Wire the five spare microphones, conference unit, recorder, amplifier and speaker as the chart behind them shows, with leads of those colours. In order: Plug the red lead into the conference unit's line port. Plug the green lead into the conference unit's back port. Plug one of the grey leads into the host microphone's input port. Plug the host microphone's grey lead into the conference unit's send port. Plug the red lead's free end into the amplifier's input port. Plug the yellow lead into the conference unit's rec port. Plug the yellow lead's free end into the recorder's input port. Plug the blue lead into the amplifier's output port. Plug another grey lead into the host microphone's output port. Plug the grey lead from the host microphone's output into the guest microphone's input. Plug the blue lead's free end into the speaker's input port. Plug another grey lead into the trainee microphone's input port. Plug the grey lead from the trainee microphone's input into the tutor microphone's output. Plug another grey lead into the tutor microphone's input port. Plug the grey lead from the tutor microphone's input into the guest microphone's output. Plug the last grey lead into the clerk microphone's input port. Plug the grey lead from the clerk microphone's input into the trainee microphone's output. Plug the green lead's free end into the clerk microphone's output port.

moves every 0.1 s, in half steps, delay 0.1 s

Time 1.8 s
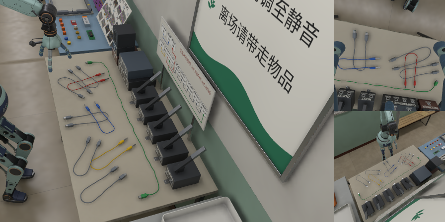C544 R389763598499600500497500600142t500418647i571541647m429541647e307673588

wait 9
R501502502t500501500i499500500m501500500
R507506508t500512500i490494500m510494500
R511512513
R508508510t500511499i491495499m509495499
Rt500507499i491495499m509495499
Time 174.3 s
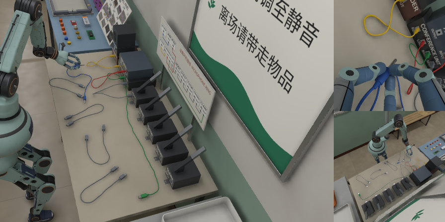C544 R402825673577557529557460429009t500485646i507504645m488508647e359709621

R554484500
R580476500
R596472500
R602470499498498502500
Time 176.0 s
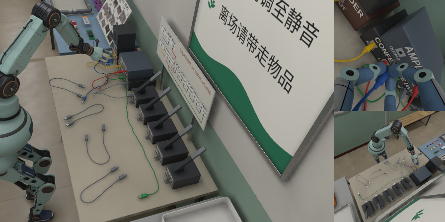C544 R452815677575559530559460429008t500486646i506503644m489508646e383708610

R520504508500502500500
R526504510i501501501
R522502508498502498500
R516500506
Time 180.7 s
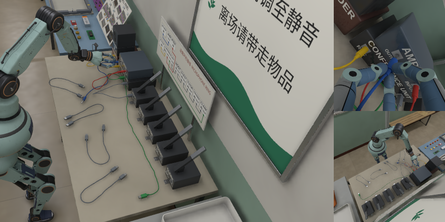C544 R455817678585541533550454426007t500488647i511507647m491504647e385717616

Ri493494496
Ri494494497
hold
hold
R518496508
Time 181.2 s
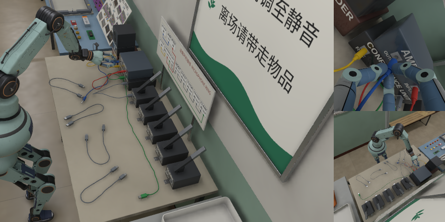C544 R455817678585541533550454427007t500488647i510507647m490504646e385717616

R526494512
R530494514i494495496
R532496514
R532496512
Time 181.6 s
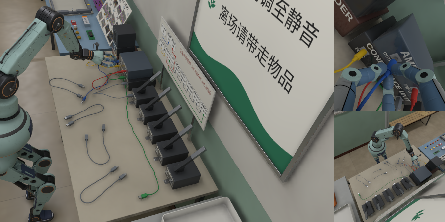C544 R456817679585542533550454427009t500487647i508507646m488504647e386717616

Rt500509496i497497499m515493493
R506500502t500510496i497498499m515490492
Rt500511495i496498498m515487490
Ri494498497
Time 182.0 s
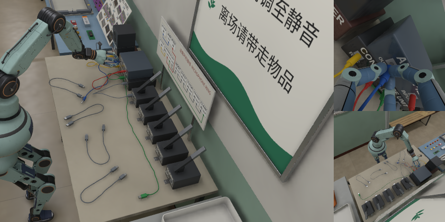C544 R460816680585541533550454426007t500487647i505504644m488508648e387718616

R506500502t500512494i493498497m517485489
R508500504t500513494m517484488
R510502504t500514493i492497496m518483487
R510502504
R510502504t500516492i491497495m520483486
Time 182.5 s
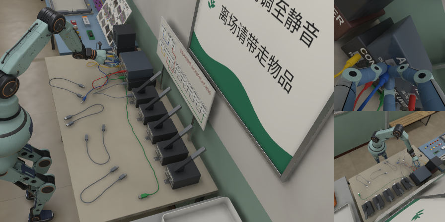C544 R460816680585541533550454426007t500487647i504504644m487507648e387718616

Ri490497495m521482485
Rt500517491m521481484
hold
Rt500519489i488496493m525479480
R504502502i487496493m526478479
R500502500t500515492i490497494m522484485
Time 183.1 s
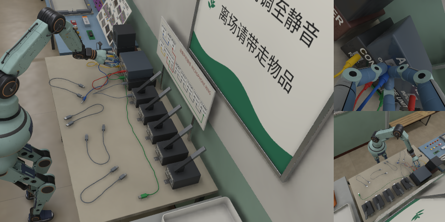C544 R460816680585541533550454426006t500488647i504504643m487507648e387718616

R500502500t500505498i497499498m507494496
R500502500t500499500i501500500m499500500
Rt500497500i503501500m497501500
Rt500495499i505502500m496502499
Rt500489499i514507501m492504498
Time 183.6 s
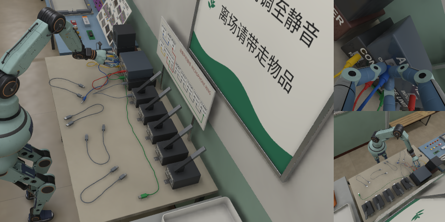C544 R460816680585541533550454426011t500485647i505505643m484509648e387718616

Ri514507503
Rt500495500m496503499
Ri505502502m500501500
hold
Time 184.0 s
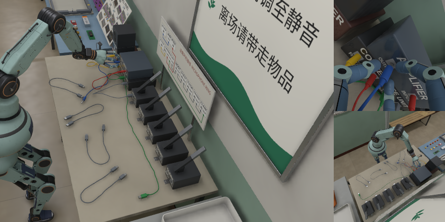C544 R460816680585541533550454426032t500476646i519511646m478512646e387718616

hold
R494506498i501500500
R488510494
R480510492
R478504490
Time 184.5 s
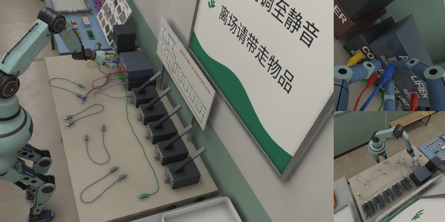C544 R459817680585541533550454426031t500476646i520511646m479512647e387718616

R486502494
R494500498
hold
R500500500
